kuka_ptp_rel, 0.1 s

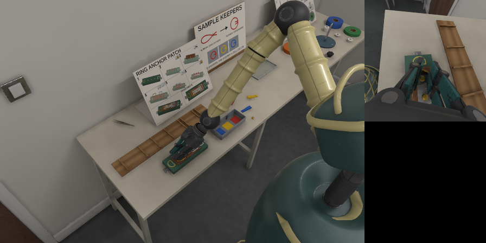R joints 125 26 26 126 -20 8 -55, 629 -25 860, 26 59 -76, 92 -40 0, 19. Torso joints 628. Camera 69 470 1943, 48 -45 -75, -69 -73 0

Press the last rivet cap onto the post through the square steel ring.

PTP_REL {A1 0.48, A2 0.30, A3 -0.14, A4 0.21, A5 -0.05, A6 -0.30, A7 0.01}
GRIP(26.4)
